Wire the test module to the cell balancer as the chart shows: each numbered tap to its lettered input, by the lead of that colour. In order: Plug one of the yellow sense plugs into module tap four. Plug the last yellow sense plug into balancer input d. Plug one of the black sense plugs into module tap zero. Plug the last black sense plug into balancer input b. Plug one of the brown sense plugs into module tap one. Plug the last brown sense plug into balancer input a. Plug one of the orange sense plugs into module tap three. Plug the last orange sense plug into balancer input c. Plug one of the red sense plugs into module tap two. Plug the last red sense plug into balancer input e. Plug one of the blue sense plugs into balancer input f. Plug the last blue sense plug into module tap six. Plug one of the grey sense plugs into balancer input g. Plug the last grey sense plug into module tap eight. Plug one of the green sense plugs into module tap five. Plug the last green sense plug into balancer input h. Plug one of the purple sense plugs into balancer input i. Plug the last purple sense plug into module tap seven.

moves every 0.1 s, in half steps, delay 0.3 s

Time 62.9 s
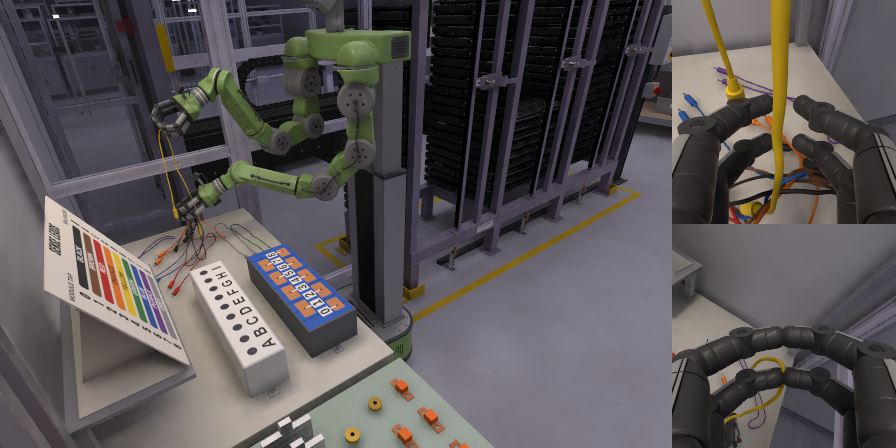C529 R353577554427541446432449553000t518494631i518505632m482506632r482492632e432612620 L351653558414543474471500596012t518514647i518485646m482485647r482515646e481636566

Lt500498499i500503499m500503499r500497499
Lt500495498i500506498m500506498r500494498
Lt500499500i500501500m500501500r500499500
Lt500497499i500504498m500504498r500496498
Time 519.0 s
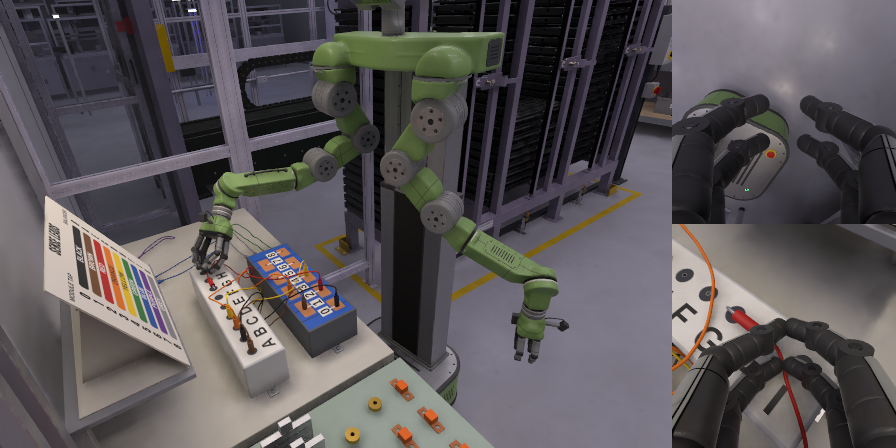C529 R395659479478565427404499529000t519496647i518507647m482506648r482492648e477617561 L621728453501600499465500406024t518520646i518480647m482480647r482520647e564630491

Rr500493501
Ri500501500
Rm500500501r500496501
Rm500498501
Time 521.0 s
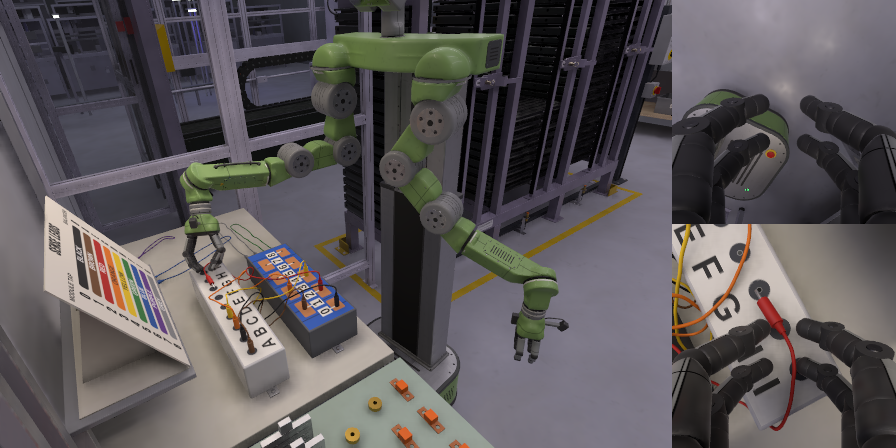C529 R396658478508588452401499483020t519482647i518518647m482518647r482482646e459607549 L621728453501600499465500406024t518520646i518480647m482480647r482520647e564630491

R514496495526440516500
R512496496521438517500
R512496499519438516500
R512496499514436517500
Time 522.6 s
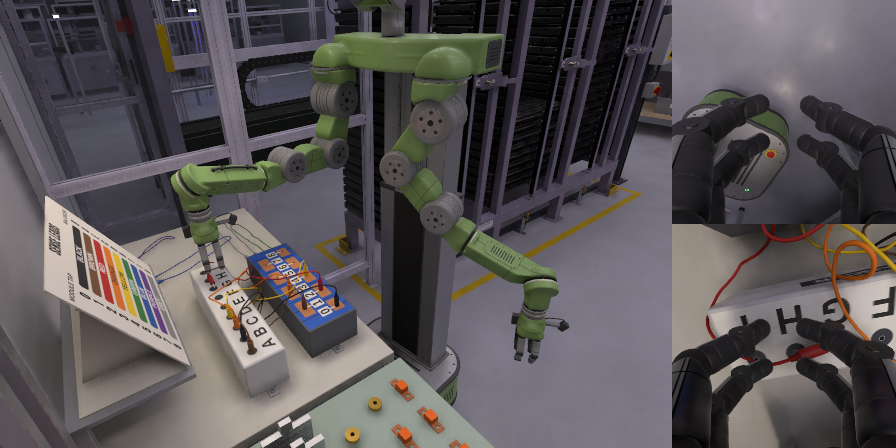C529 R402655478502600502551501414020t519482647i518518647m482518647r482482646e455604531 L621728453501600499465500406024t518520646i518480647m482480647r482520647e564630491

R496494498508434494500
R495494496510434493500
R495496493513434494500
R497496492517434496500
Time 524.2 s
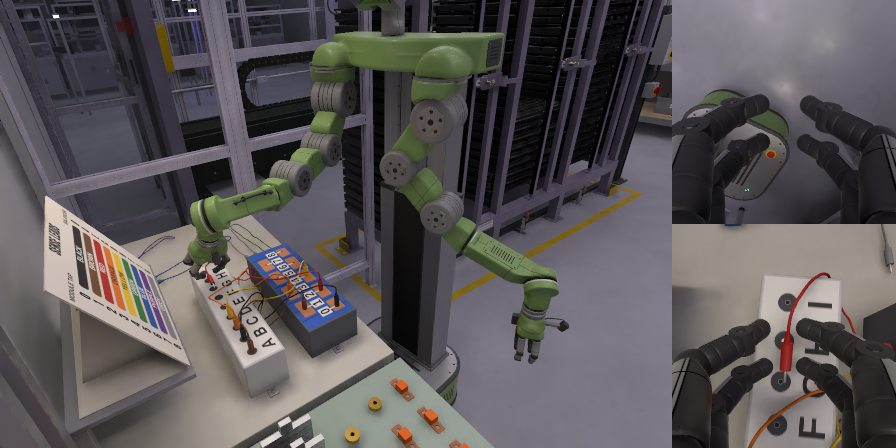C529 R400652468458580543571500570020t519482647i518518647m482518647r482482646e462609510 L621728453501600500465500406024t518520646i518480647m482480647r482520647e564630491

R515500483524476535500
R510500490515482526500
R507500495510488518500
hold
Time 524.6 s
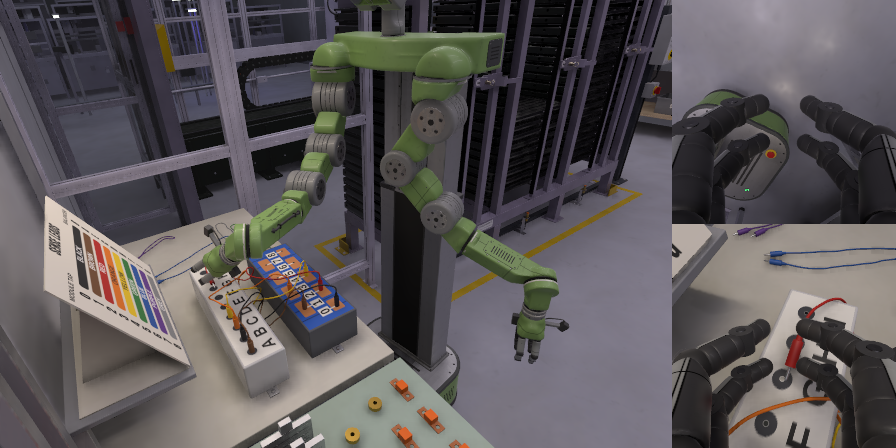C529 R403651464431556546555500584020t519482647i518518647m482518647r482482646e471615508 L621728453501600500465500406024t518520646i518480647m482480647r482520647e564630491

R501500502
hold
R501498502
Rt500502500i500498500m500498500r500502500
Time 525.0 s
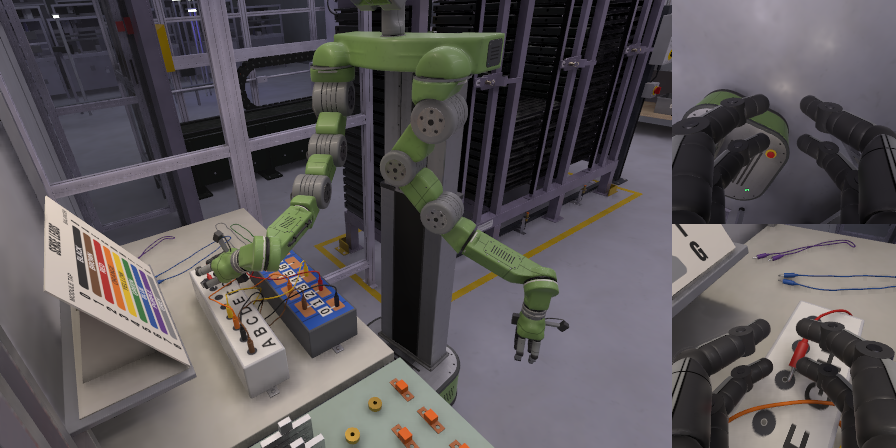C529 R403651463424548544550500586020t519482647i518518647m482518647r482482646e474617509 L621728453501600499465500406024t518520646i518480647m482480647r482520647e564630491

R499498503497500495500t500504499i500496499m500496499r500504499
R498498504493504490500t500501500i500499500m500498500r500501500
R495498506488518482500
R493498507484532477500r500500501
R491498508479542476500
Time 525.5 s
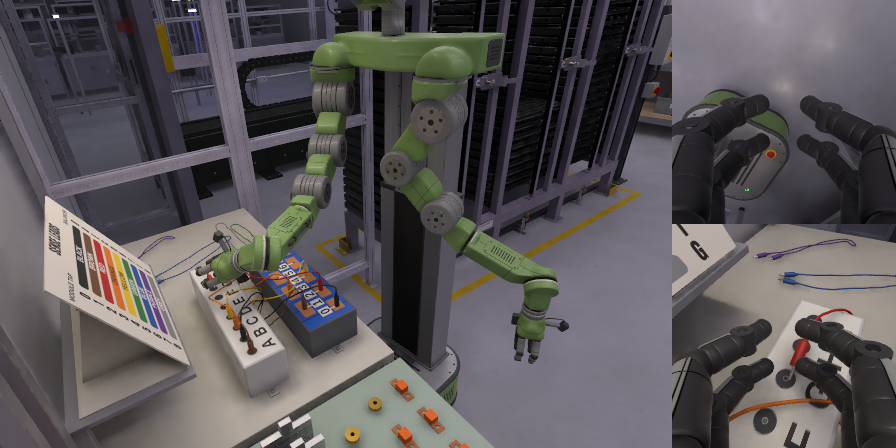C529 R404651462425549544550500586016t519484647i518516646m482516646r482484646e474617509 L621728453501600500465500406024t518520646i518480647m482480647r482520647e564630491

R491498511476550475500
R492496513474556477500
R494496516474558479500
R495498518471560483500
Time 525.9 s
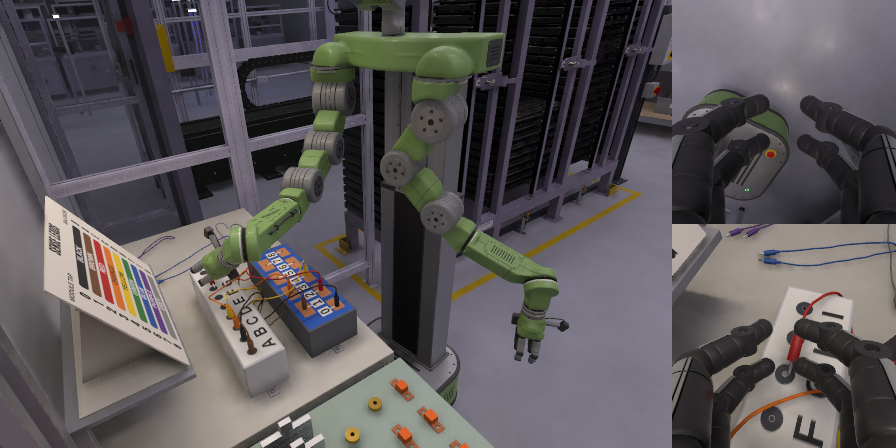C529 R403652464445566552569501572016t519484647i518516646m482516646r482484647e464604502 L621728453501600500465500406024t518520646i518480647m482480647r482520647e564630491

R495498518471560486500
R495498518472562490500e453464516
R498500518474562494500e459488521
R500500517476564497500e469504529
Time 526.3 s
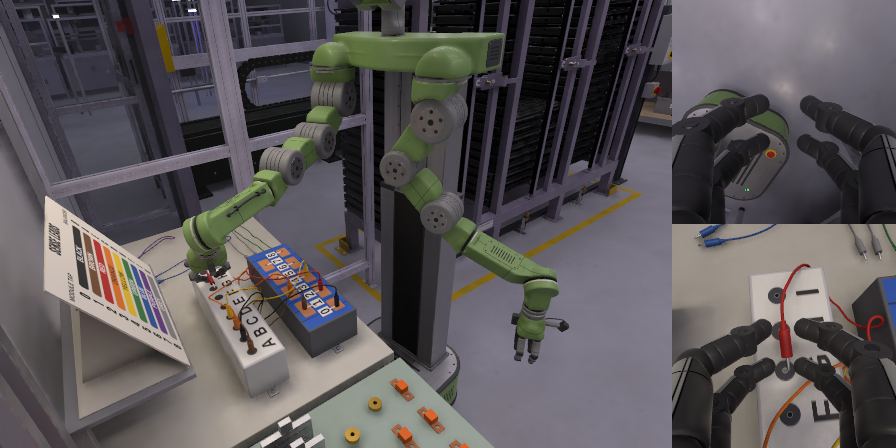C529 R402652466474580554591501542016t519484647i518516646m482516646r482484647e455591500 L621728453501600500465500406024t518520646i518480647m482480647r482520647e564630491

R501500516476564500500
R501502516478566503500e483514539
R503500515482566505500
R502498513485566506500
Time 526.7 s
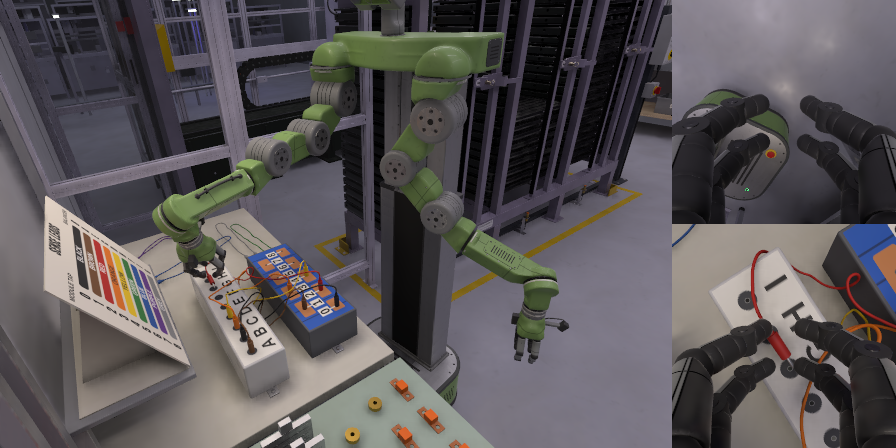C529 R402652468500590543600501498017t519484647i518516646m482516646r482484647e447587504 L621728453501600500465500406024t518520646i518480647m482480647r482520647e564630491

R504502512487566506500e498520536
R501502509489568505500
R503500508493568505500e499518527
R500498507496568505500e497510524
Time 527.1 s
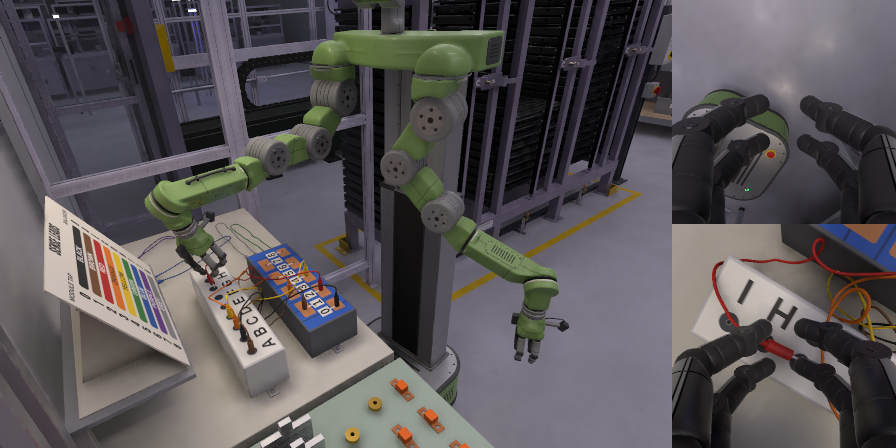C529 R403653470513595527588501453017t519484647i518516646m482516646r482484647e445589512 L621728453501600499465500406024t518520646i518480647m482480647r482520647e564629491

R501500504498568501500
R498498504501568494500e485496513
R495498503504568488500e477496509
R492496503503566483500e470492509
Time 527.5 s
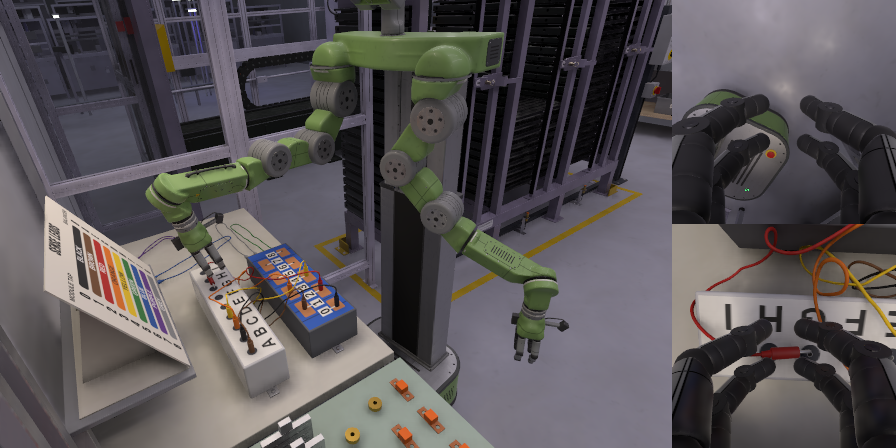C529 R404653471519597514555501417016t519484647i518516646m482516646r482484647e445593519 L621728453501600500465500406024t518520646i518480647m482480647r482520647e564630491

R491496504501564477500e465492512
R490496507498560470500e461500517 Le498500501
R490496507494558467500e458506524 Le500498500
R488494508491554465500
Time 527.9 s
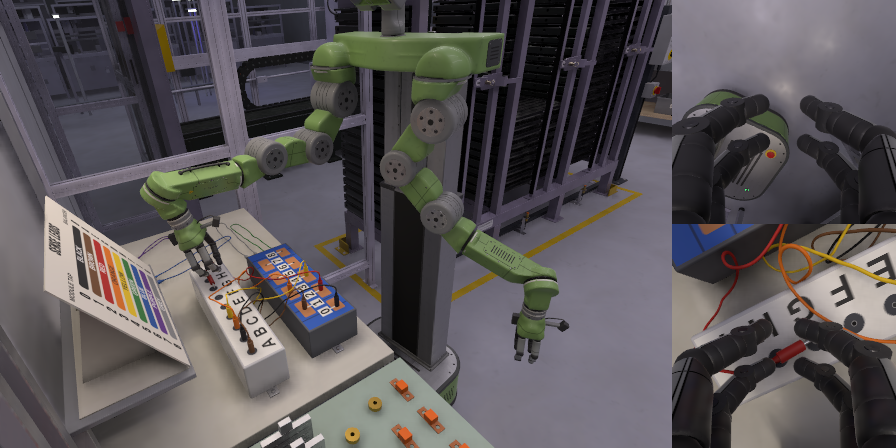C529 R403653471530595503510501400016t519484647i518516646m482516646r482484647e441592521 L621728453501600499465500406024t518520646i518480647m482480647r482520647e564630491

R488496511487552463500
R489496512481550462500
R489498512477550463500
R490500514473546465500
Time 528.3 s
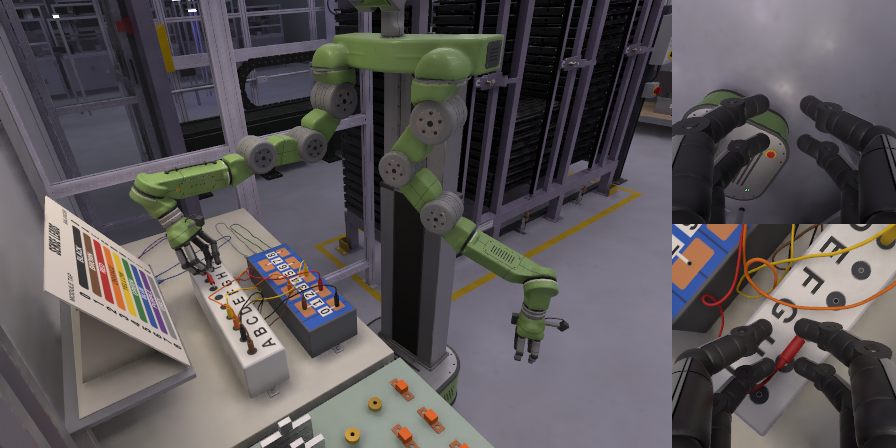C529 R401652471548586484468501405017t519484647i518516646m482516646r482484647e433592526 L621728453501600499465500406024t518520646i518480647m482480647r482520647e564630491

R490500514472544466500
R495500513471538469500
R496500512472534473500
R498500508479524483500
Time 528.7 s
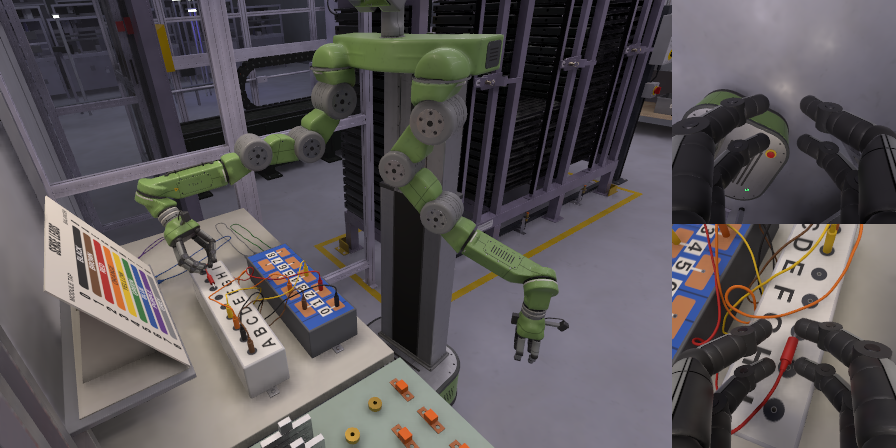C529 R398651473558564450434500425017t519484647i518516646m482516646r482484647e430596539 L621728453501600499465500406024t518520646i518480647m482480647r482520647e564630491

R501502504486514490500
R501500502492506496500
hold
hold
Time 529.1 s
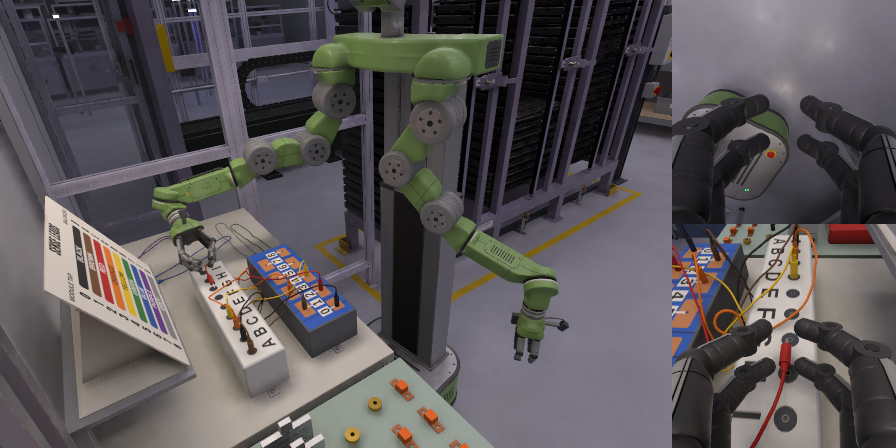C529 R397651474554545428420501440016t519484647i518516646m482516646r482484647e433602546 L621728453501600499465500406024t518520646i518480647m482480647r482520647e564630491

hold
hold
hold
hold
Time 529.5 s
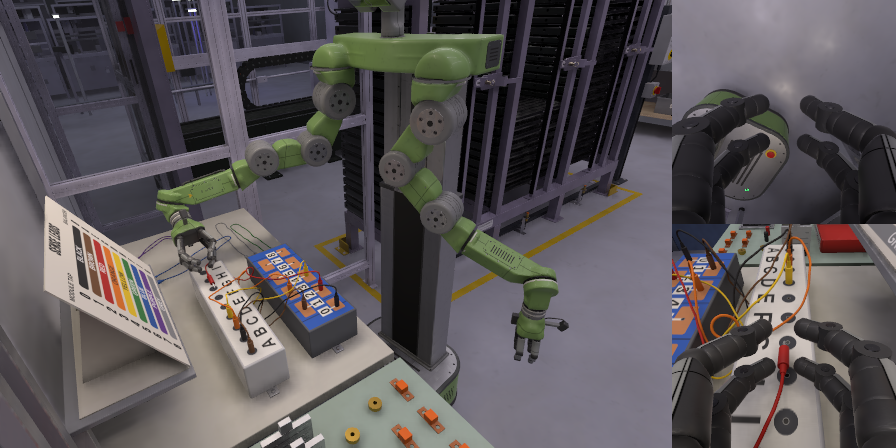C529 R397651474553542427419501442016t519484647i518516646m482516646r482484647e433603546 L621728453501600499465500406024t518520646i518480647m482480647r482520647e564630491

R504498502
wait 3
R504498495514502510500e522512497
R508498490528504520500e540526494 Le498500501
R514502488534504525500e546528490 Le500498500
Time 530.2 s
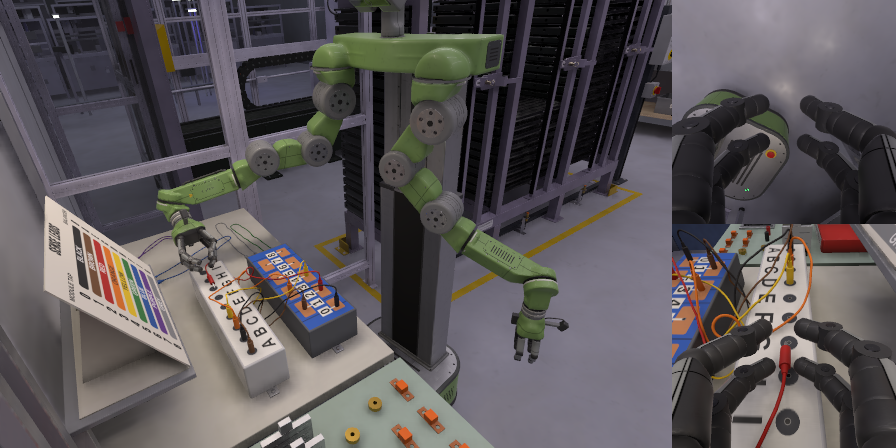C529 R397651474553542427419501441016t519484647i518516646m482516646r482484647e433603546 L621728453501600499465500406024t518520646i518480647m482480647r482520647e564630491

R514508488531504524500e537516487
R509514492521502517500e522510490 Le502496499
R503518498
R501518502
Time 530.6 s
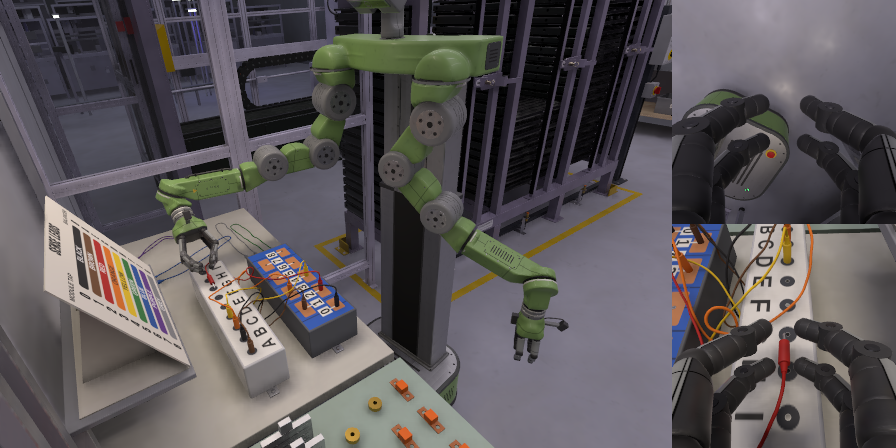C529 R399653472543564437417500444016t519484647i518516646m482516646r482484647e441608545 L621728453501600499465500406024t518520646i518480647m482480647r482520647e564630491

R499512503t500503500i500498500m500498500r500503500
R499504503t500505500i500495500m500495500r500506500
Rt500505500
Rt500505500i500495500m500495500r500506500
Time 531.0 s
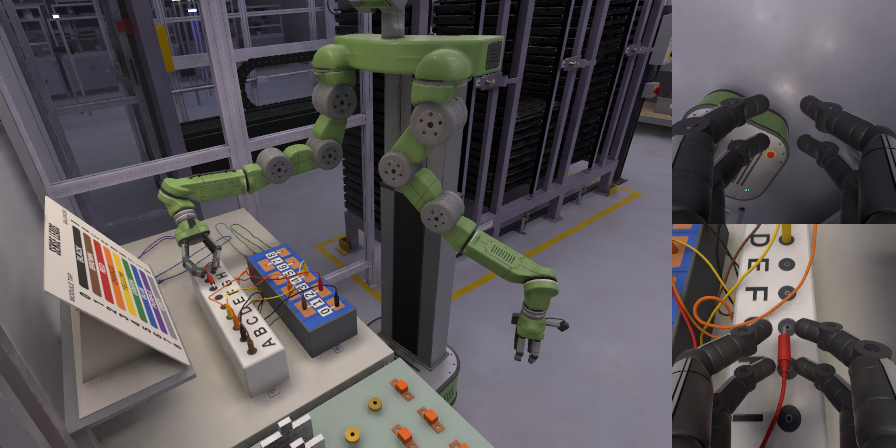C529 R399656471541568439417500444016t519484647i518516646m482516646r482484647e442609544 L621728453501600499465500406024t518520646i518480647m482480647r482520647e564629491

Rt500505500i500495500m500495500r500506500
Rt500505500i500495500m500495500r500506500
Rt500505500i500495500m500500499r500501499
Rt500501499i500499499m500497498r500505498
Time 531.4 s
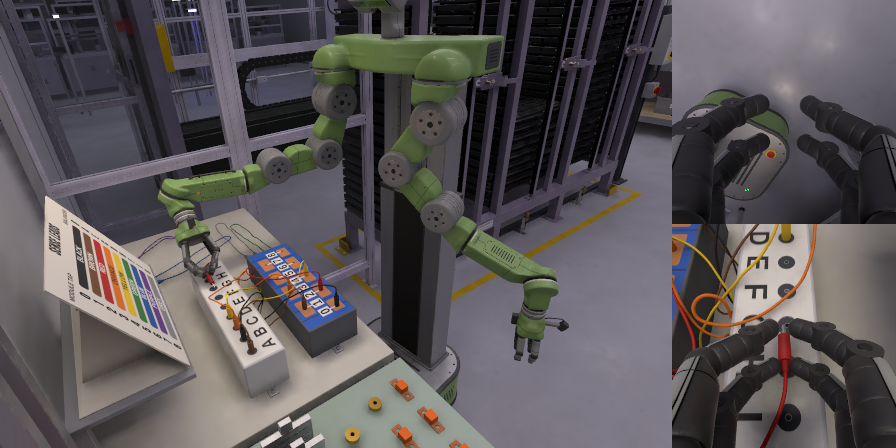C529 R399656472541568439417500444005t519490647i518511647m482511647r482490647e442609544 L621728453501600499465500406024t518520646i518480647m482480647r482520647e564629491

Rt500504497i500494497m500491496r500510495
Rt500507496i500490495m500486495r500514494
Rt500508496i500488494m500484493r500516492
Rm500485494r500516493
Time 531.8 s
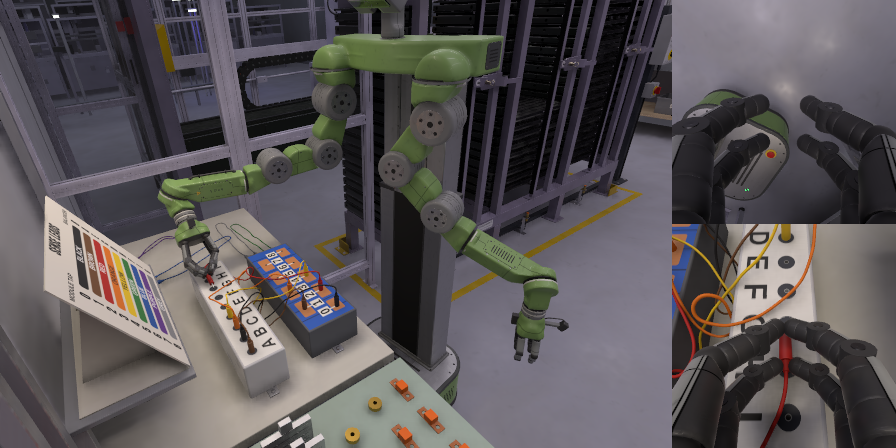C529 R399656472541568439417500444000t519494646i518507646m482511647r482492647e442609544 L621728453501600499465500406024t518520646i518480647m482480647r482520647e564629491

hold
Ri500489495r500515493
hold
hold
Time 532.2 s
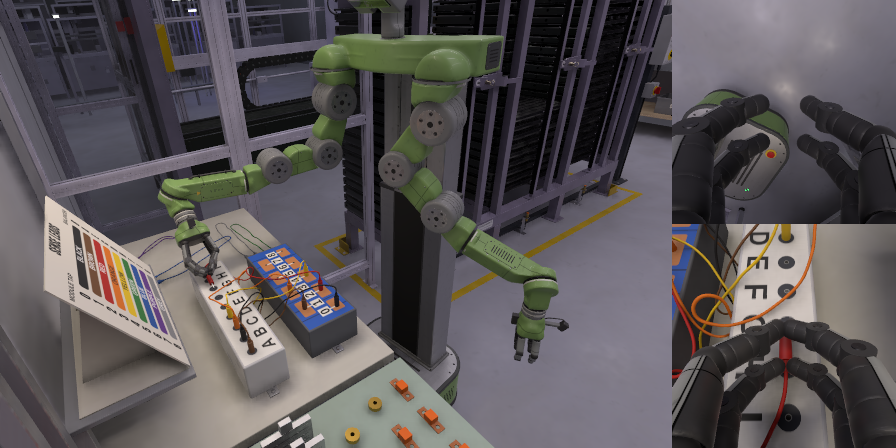C529 R399656472541568439417500444000t519495646i518506645m482510647r482493647e442609544 L621728453501600499465500406024t518520646i518480647m482480647r482520647e564629491

Rt500505497i500492496m500488494r500512494
Rt500498499i500499499m500496497r500503497
Rt500492501i500506501m500503499r500495499
Rt500492501i500508501m500505500r500493500
Rm500505501r500493500
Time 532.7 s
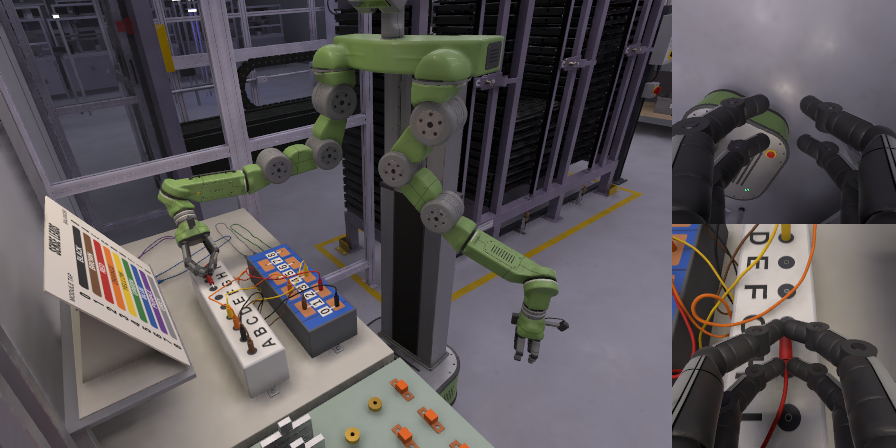C529 R399656472541568439417500444000t519494645i518506645m482510647r482493647e442609544 L621728453501600499465500406024t518520646i518480647m482480647r482520647e564629491

hold
R501500502m500501500r500498500
R501502502t500501500i500499500m500499500r500501500
Rt500504500i500496500m500495500r500504500
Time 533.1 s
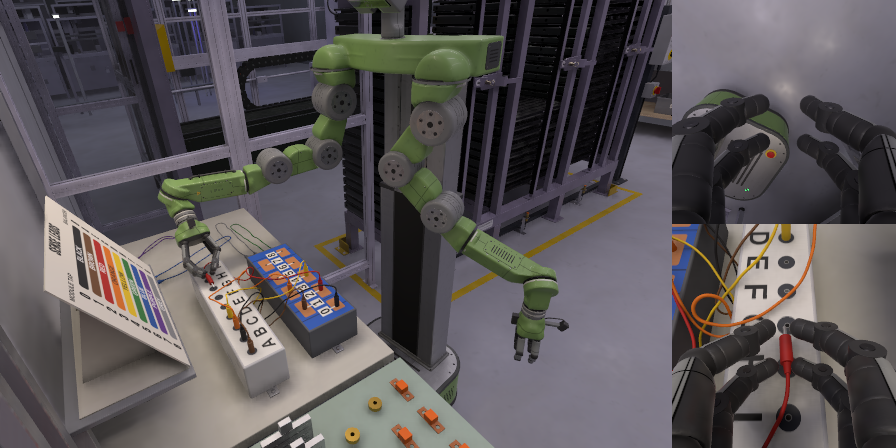C529 R399656472541568439417500444011t519486646i518513646m482514646r482486646e442609544 L621728453501600499465500406024t518520646i518480647m482480647r482520647e564629491

Rr500504500
Rt500504500i500496500m500495500r500505500
Rt500504500i500495500m500495500r500505500
Rt500504500m500495500r500505500
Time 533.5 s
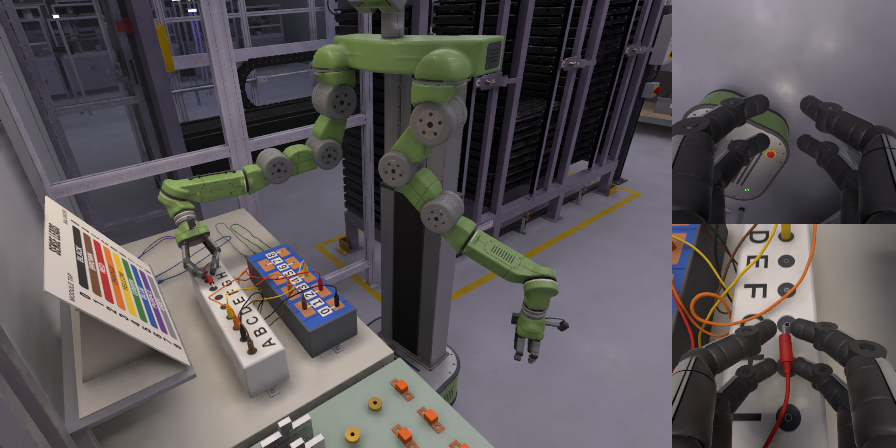C529 R399657472541568439417500444006t519489646i518511646m482512647r482488646e442609544 L621728453501600499465500406024t518520646i518480647m482480647r482520647e564629491

Rt500504500i500495500m500499500r500500499
Rt500501499i500497499m500495498r500504498
Rt500504497i500493496m500490495r500509496
Rt500502498i500496497m500494497r500505498
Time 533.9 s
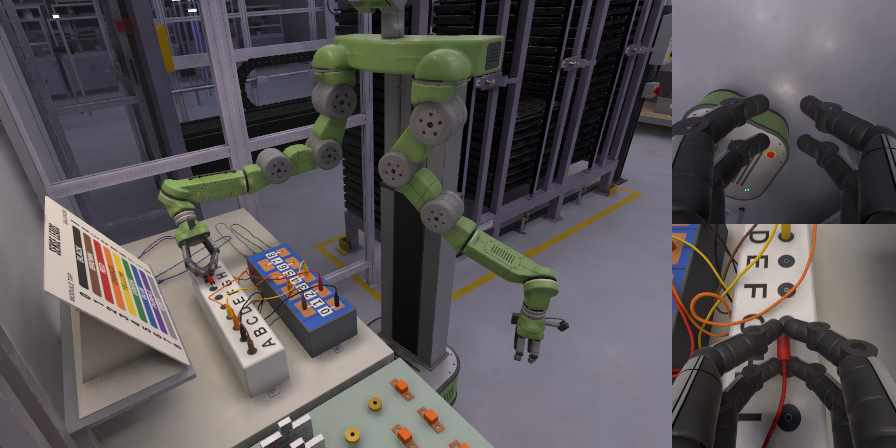C529 R399657472541568439417500444000t519493647i518507647m482509648r482490647e442609544 L621728453501600499465500406024t518520646i518480647m482480647r482520647e564629491

Ri500497498r500504499
Ri500497499
hold
hold
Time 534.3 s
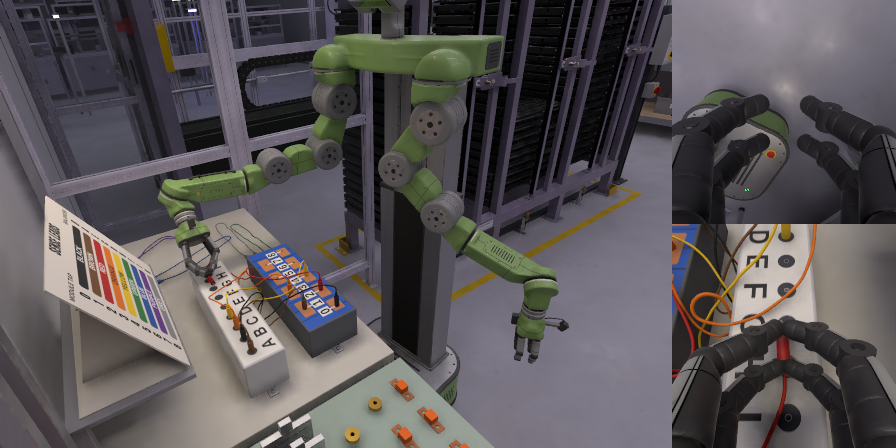C529 R399657472541568439417500444000t519493646i518506646m482506646r482493646e442609544 L621728453501600499465500406024t518520646i518480647m482480647r482520647e564629491

Rt500502500
R501500502497500499500t500499500i500500499m500499499r500500499
R499502506486500490500t500495500i500505500m500505500r500495500
R497506509475498481500t500492501i500509501m500509501r500491501
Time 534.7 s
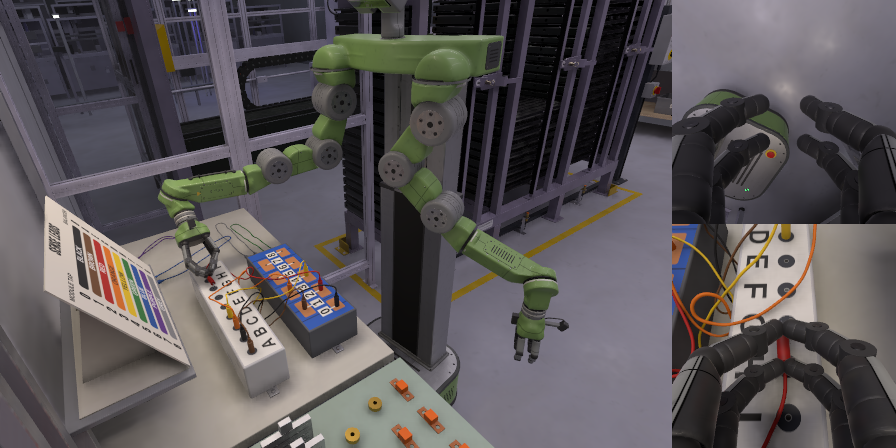C529 R399657472541568439417500444000t519493646i518506646m482506646r482493646e442609544 L621728453501600499465500406024t518520646i518480647m482480647r482520647e564629491

R494510512470498477500t500493501i500509501m500509501
R492512510472498480500
R497510507483500490500t500498500
R502504503493500497500t500503500i500497500m500497500r500503500
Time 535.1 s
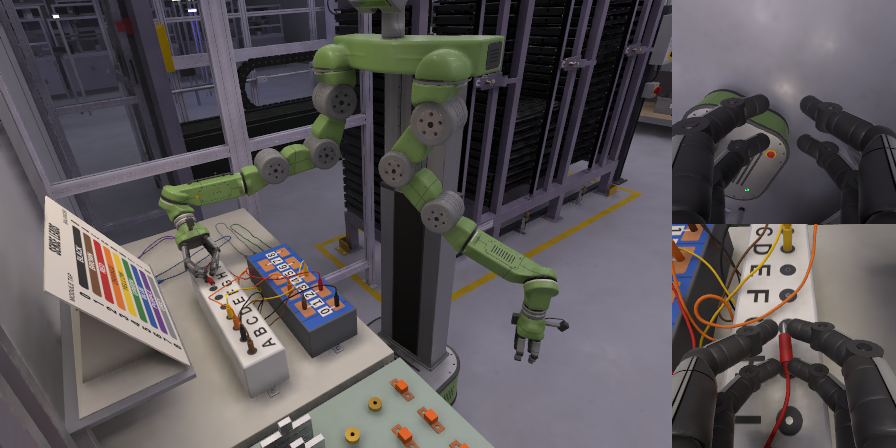C529 R398658472548554431418501443012t519486647i518513646m482513647r482486646e438610545 L621728453501600499465500406024t518520646i518480647m482480647r482520647e564629491

R504502502t500505500i500495500m500495500r500505500
Rt500505500r500505500
Rt500505500i500495500m500494500r500505500
Rt500505500i500495500m500495500r500506500
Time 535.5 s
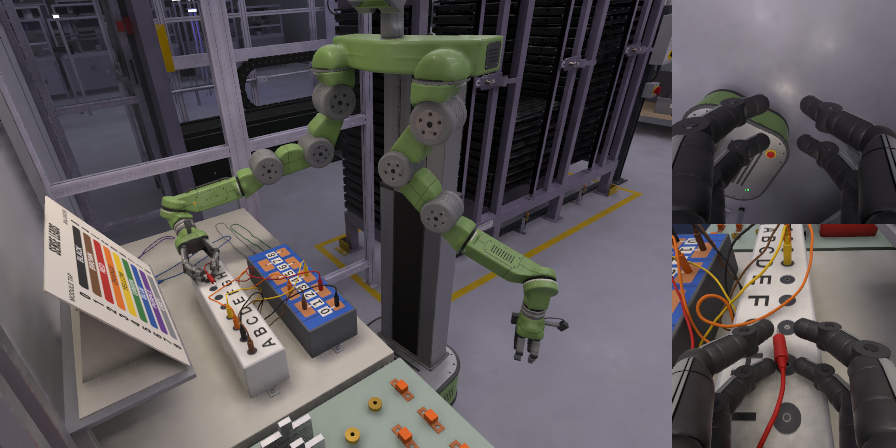C529 R398659473551545427418500443010t519487647i518514647m482514647r482486647e435610546 L621728453501600499465500406024t518520646i518480647m482480647r482520647e564629491

Rt500505500i500495500m500500499r500501500
Rt500504500i500495500r500501499
Rt500503498i500496498m500494498r500507497
Rt500506497i500491496m500488497r500513496
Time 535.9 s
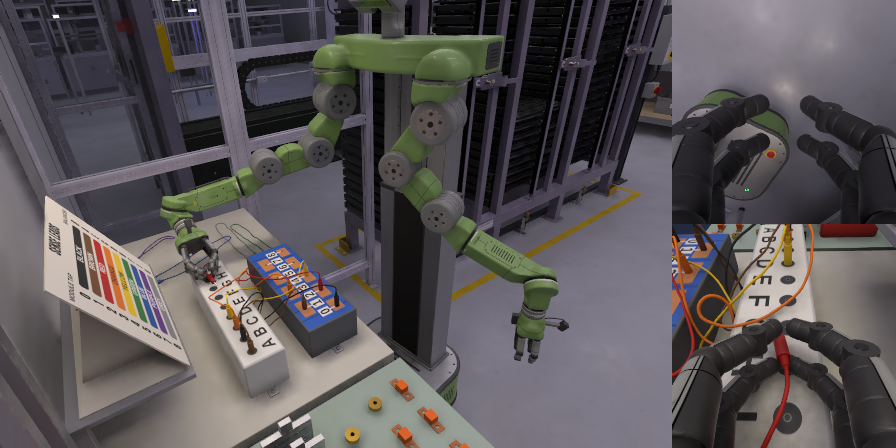C529 R398659473551545427418500443000t519493647i518509647m482509647r482488648e435610546 L621728453501600499465500406024t518520646i518480647m482480647r482520647e564629491

Rt500503498i500495497m500492498r500509497
Rm500497499
Ri500496498r500505498
R503500501t500500499i500499499m500500499r500502499
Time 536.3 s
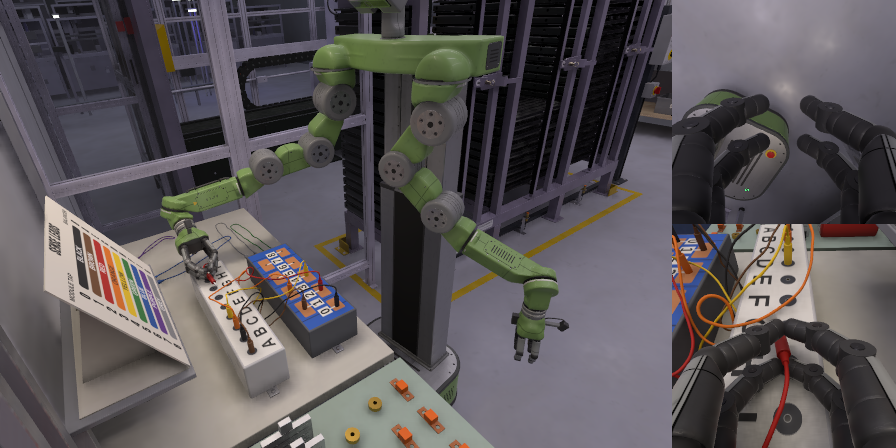C529 R398659473551545427418500443000t519494646i518507646m482505645r482492646e435610546 L621728453501600499465500406024t518520646i518480647m482480647r482520647e564629491

R502498499502500503500t500494500i500505500m500506501r500496500
R505492497514496510500t500491500i500508500m500510501r500492500
R507488495525494519500t500492501i500508501m500509501r500492501
R508484494530492523500r500494501
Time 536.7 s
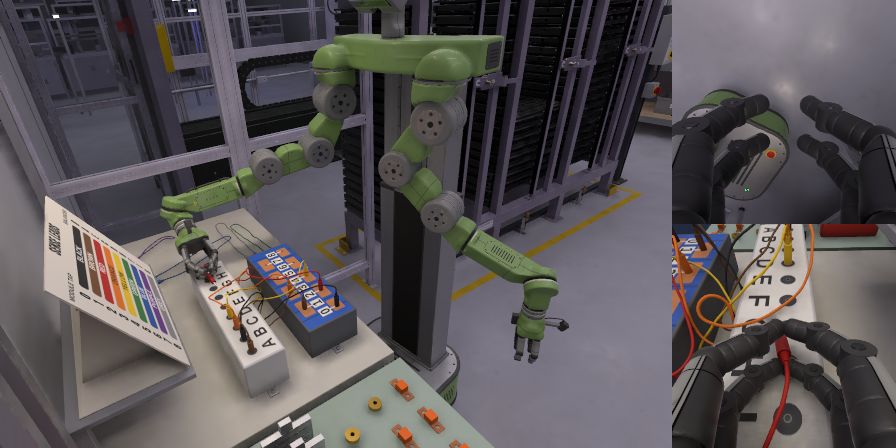C529 R398659473551546427418500443000t519493646i518507646m482506645r482492646e435610546 L621728453501600499465500406024t518520646i518480647m482480647r482520647e564629491

R508486494528492522500t500498500
R505490497517494515500
hold
hold
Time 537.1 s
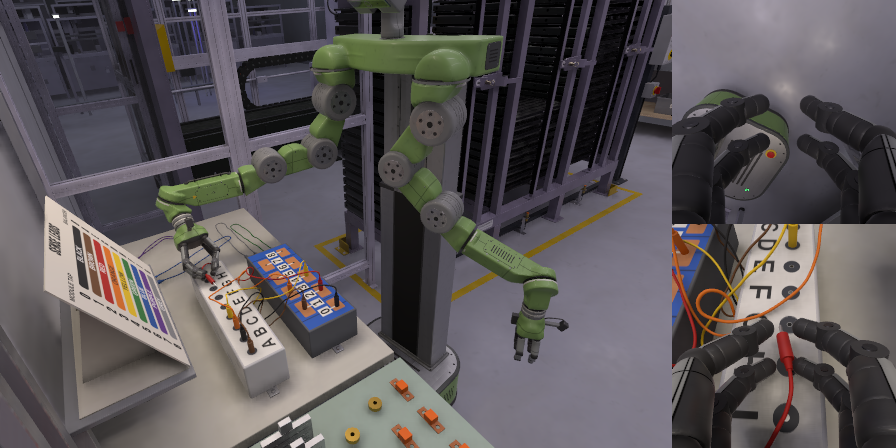C529 R399657472547563438421500439014t519485647i518515647m482515647r482485647e438608544 L621728453501600499465500406024t518520646i518480647m482480647r482520647e564629491

hold
R501498502
hold
hold
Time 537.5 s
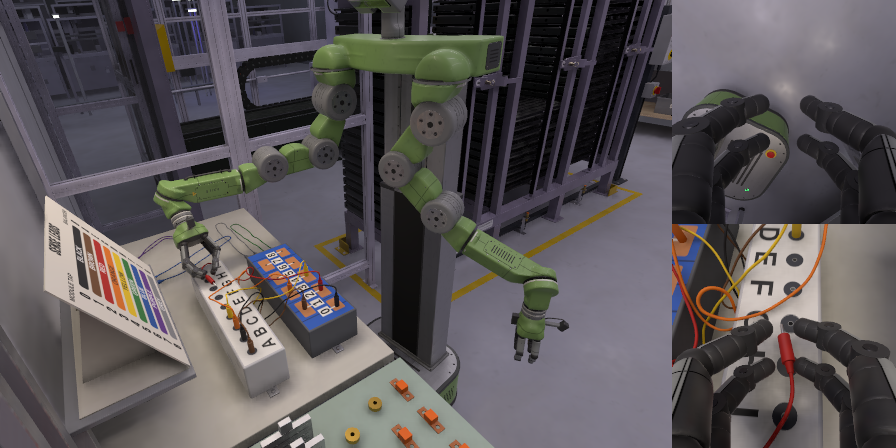C529 R399657472545568443422500438015t519484646i518515647m482516647r482484647e439607542 L621728453501600499465500406024t518520646i518480647m482480647r482520647e564629491

R501498502
hold
hold
hold
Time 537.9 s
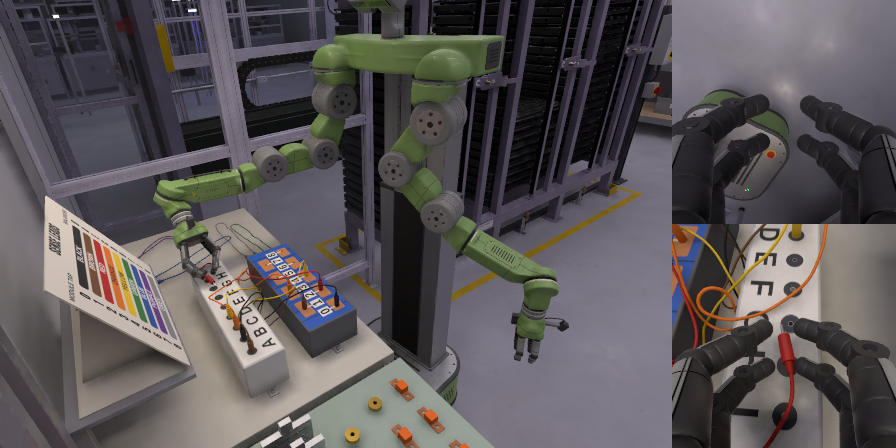C529 R399657472545568443422500438015t519484646i518515647m482516647r482484647e439607542 L621728453501600499465500406024t518520646i518480647m482480647r482520647e564629491

R498498501498492497500
R496500501494486495500
R493500500494484495500
R495502503495486496500
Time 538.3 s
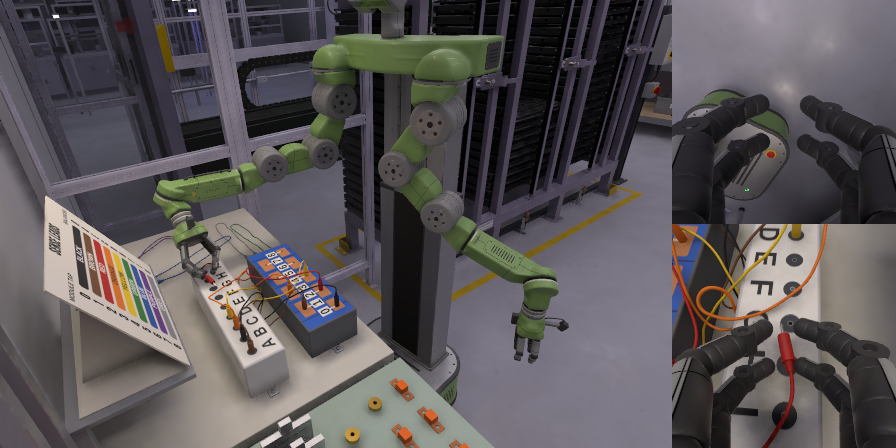C529 R399657472547568443423500436015t519484646i518515647m482516647r482484647e438606542 L621728453501600499465500406024t518520646i518480647m482480647r482520647e564629491

R497498502496490498500
R501500504499496498500
hold
R504498502
